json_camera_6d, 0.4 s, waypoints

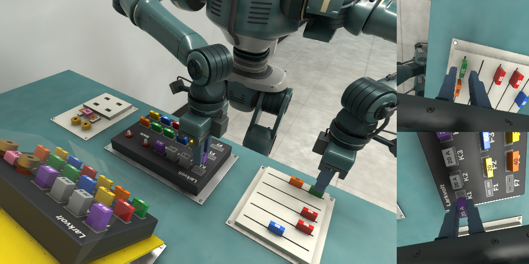R 6 50 549, -7 78 62, 54 -49 68, 14. L 270 110 546, -7 79 61, -54 49 -68, 22. Base. Camera 1265, 7 -79 -61
{"right": {"position": [0.006, 0.050, 0.549], "rotation": [-0.837, -0.380, 0.393, 0.542, -0.492, 0.681], "gripper": 0.014}, "left": {"position": [0.270, 0.110, 0.546], "rotation": [0.838, 0.379, -0.394, -0.542, 0.488, -0.684], "gripper": 0.022}, "base": [0.000, 0.000, 0.000]}

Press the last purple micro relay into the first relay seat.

{"right": {"position": [0.003, 0.056, 0.552], "rotation": [-0.838, -0.377, 0.394, 0.541, -0.488, 0.685], "gripper": 0.000}, "left": {"position": [0.269, 0.110, 0.546], "rotation": [0.838, 0.379, -0.393, -0.542, 0.488, -0.684], "gripper": 0.022}, "base": [0.000, 0.000, 0.000]}
